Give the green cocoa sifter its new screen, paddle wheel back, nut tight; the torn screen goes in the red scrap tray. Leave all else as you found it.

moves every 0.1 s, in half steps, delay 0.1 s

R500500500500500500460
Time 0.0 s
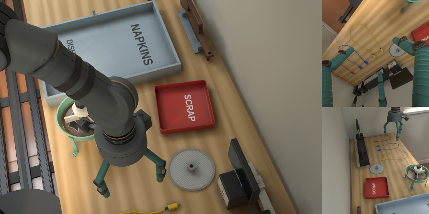C558 R471734354500600500471500596128e428619356

R494502512500512500460
R483504530500532500460
R468508551500554500460
R456512571500572502460
R450514581500580502460
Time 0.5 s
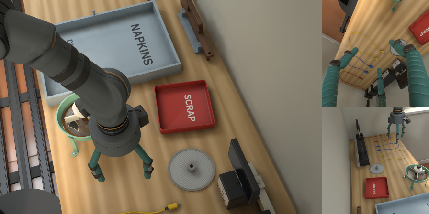C558 R466735361500600500501500600103e427617360

R449514585500580500460
R449514585500582500462
R447514584500582500500
R452512577500574502500
R462510563500560502500
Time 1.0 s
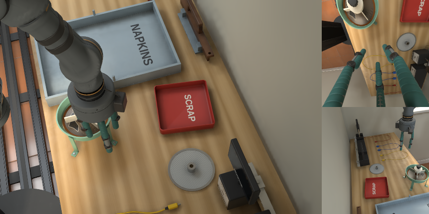C558 R452739384500600500569500572058e423614376

R468510553500552500500e493500528
R464510557500558500500e491504520
R456512569500570500500e489506528
R452512581502578500500e487508542
R447514584502582500500e484508552
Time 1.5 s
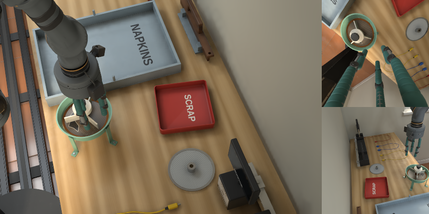C558 R441742401501600499598500522052e421615387

R452514579502576500500e482510549
R464510559502562500500e485508536
R477506537502544502500e491508520
R490502516502522502500
R498500504
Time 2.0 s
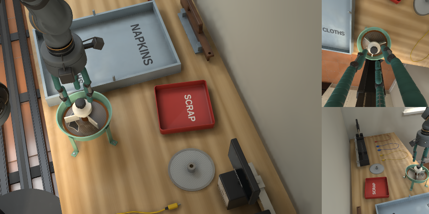C558 R431745417500600499594500467052e417617399

hold
hold
R498518502500502500490
R494538506500504500500e517526525
R494548506500504500500e519536527
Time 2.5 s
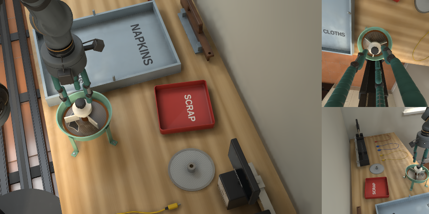C558 R431748418500600500594500465048e418618400

R498546500500504500500e517534521
R500534498e512528510
R500522500502502500480
R500510502
R500504500
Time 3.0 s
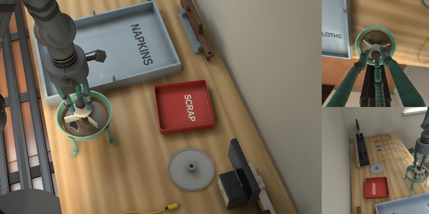C558 R430757418500600500592500462035e422626405

hold
hold
hold
R498502500500450500490e492508486
R500502500500400500500
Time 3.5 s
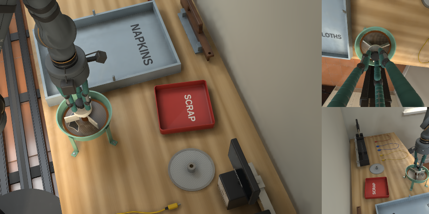C558 R431757418500600500594500466028e422626405

R500502500500380500500
R500502500500378500500
R500502500500380500500
R500502500500380500500e498502498
R500502500500378502500
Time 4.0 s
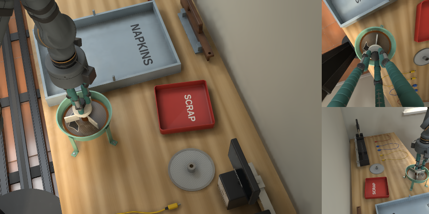C558 R431757418500600500573500568027e421627403

R500502500500380500504
R500502500500380500500
R500502500500380502500
R500502500500380502500
R500500500500380500500
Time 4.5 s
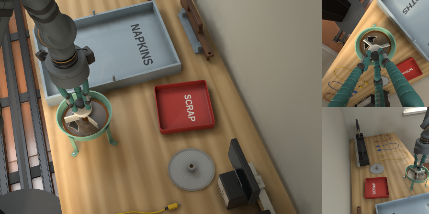C558 R431757418500600500471500596028e421627403

R500500500500380500500
R500500500500380502500e500502496
R500500500500380502500
R500500500500382500500
R500500500500382500500
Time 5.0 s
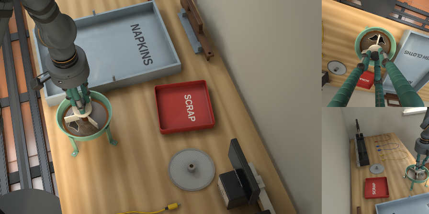C558 R431757418500600500401500515028e421627403

R500500500500380500500
R500500500500380500500
R500500500500380500500
R500500500500380502500e500500496
R500500500500382502500
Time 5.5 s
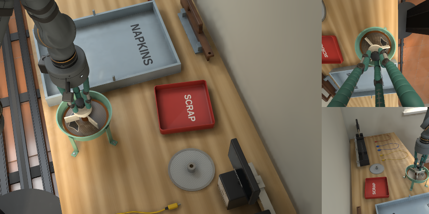C558 R431757418500600500443500418028e421627403

R500500500500380500500
R500500500500380500500
R500500500500380500500
R500500500500388500500
R500500500500432500500
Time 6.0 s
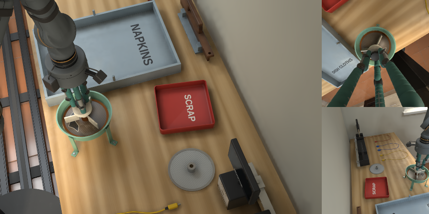C558 R431757418500600500549500413028e421627403

R500500500500476500500
hold
hold
R500502500500550500510
R500502500500600500509
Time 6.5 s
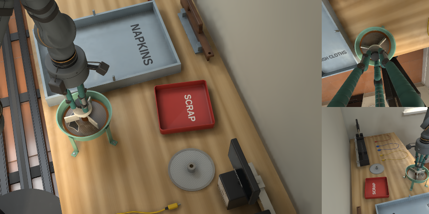C558 R431757418500600500562500422028e421627403

R500502500500620500500e498504494
R500500500500618500500
R498500498500620500500
R500500500500620500500
R502500502500620500500
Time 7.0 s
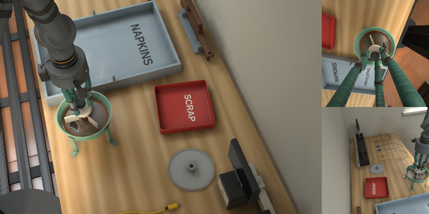C558 R431757418500600500458500409037e421627403

R500500500500620500500
R500500498500620500500
R500500500500620500500
R500500502500618500500
R500500500500618500500e498500496
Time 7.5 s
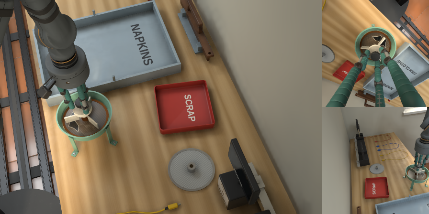C558 R431757418500600500400500499037e421627403

R500500500500620500500
R498500498500622500500
R500500500500620500500
R500500500500618500500
R500500500500620500500e500502498
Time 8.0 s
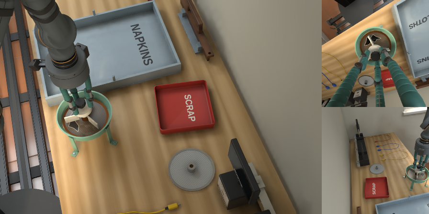C558 R431757418500600500456500590037e421627403

R500500500500620500500
R500500500500620500500
R500500500500620500500e498500496
R500500502498620500500
R500500500498618500500e494502492
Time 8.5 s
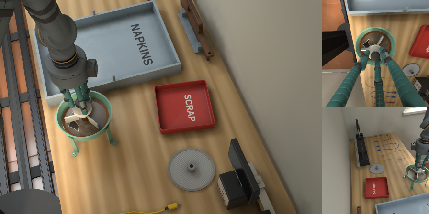C558 R431757418500600500562500579037e421627403

R500500500500620498500
R500500500500602498485
R498500500500520500500
R500500500500432500500
R500500500500388500500e496500494
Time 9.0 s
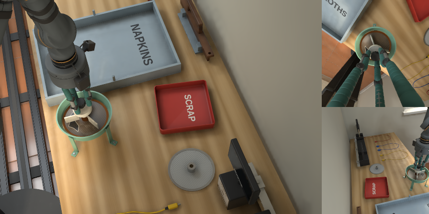C558 R431757418500600500596500528029e421627402

R500500500500380500500
R500500500500378500492
R500500500500380502500
R500500500500380502500
R500500500500380500500
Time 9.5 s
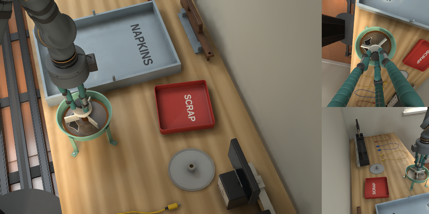C558 R431757418500600500517500599028e421627402

R500500500500380500500
R500500500500380502500e500500496
R500500500500380502500
R500500500500380500500
R500500500500380502500
